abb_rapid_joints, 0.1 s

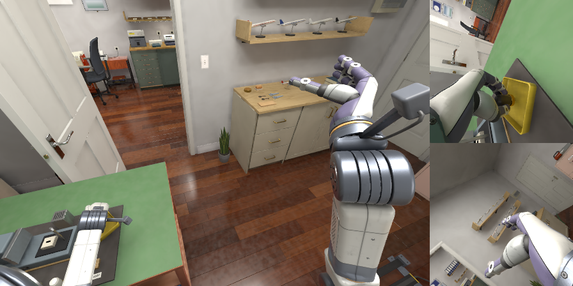R joints 37 1 -24 135 -19 -69 105, 540 -68 665, 73 66 17, 63 -75 20, 96, tips 15 -12 123, 21 106 124, 4 106 125, -13 107 122, -28 104 102. L joints -14 11 35 100 -9 -56 -1, 332 591 56, -21 39 -89, -85 -52 -3, 19, tips 15 -28 124, 24 -61 125, 6 -62 126, -10 -43 56, -22 -42 51. Torso joints 896. Base. Camera 131 26 778, 74 23 -63, 30 -96 0
T_ROB_R: MoveAbsJ [37.0,0.9,-24.4,135.2,-18.9,-69.3,105.0], vmax, fine, tool0;
T_ROB_R: g_MoveTo 96.0;
T_ROB_R: Set_thumb [14.9,-12.0,123.1];
T_ROB_R: Set_index [21.1,105.7,124.2];
T_ROB_R: Set_middle [3.9,106.3,125.3];
T_ROB_R: Set_ring [-12.6,106.7,121.6];
T_ROB_R: Set_little [-28.1,104.4,102.2];
T_ROB_L: MoveAbsJ [-13.9,10.9,34.6,100.0,-9.1,-55.7,-1.1], vmax, fine, tool0;
T_ROB_L: g_MoveTo 18.5;
T_ROB_L: Set_thumb [14.8,-28.2,124.2];
T_ROB_L: Set_index [23.5,-61.2,125.4];
T_ROB_L: Set_middle [6.5,-62.3,125.8];
T_ROB_L: Set_ring [-10.1,-43.2,55.7];
T_ROB_L: Set_little [-22.0,-41.8,50.8];
Set_torso [895.8];
Set_base [0.0,0.0,0.0];

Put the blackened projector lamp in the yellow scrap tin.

T_ROB_R: MoveAbsJ [37.1,0.9,-24.4,135.2,-18.9,-69.3,105.0], vmax, fine, tool0;
T_ROB_L: MoveAbsJ [-14.7,12.0,33.4,99.2,-9.2,-55.0,1.0], vmax, fine, tool0;
T_ROB_L: g_MoveTo 3.1;
T_ROB_L: Set_thumb [15.9,-44.0,119.7];
T_ROB_L: Set_index [22.4,-53.6,122.8];
T_ROB_L: Set_middle [5.8,-53.5,122.5];
T_ROB_L: Set_ring [-10.3,-43.5,55.6];
T_ROB_L: Set_little [-21.4,-41.3,51.1];
Set_base [-0.1,0.1,0.0];
